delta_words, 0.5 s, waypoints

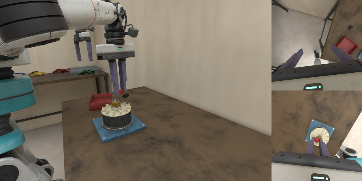R -67 148 501, 1 100 0, -76 1 -65, 21. L -351 53 968, 0 100 0, 78 0 -63, 128. Base. Camera 292, -1 29 96, 100 5 0

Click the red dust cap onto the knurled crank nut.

R left 20 down 13 near 5 tipleft 1 close 20 L right 0 B500500500
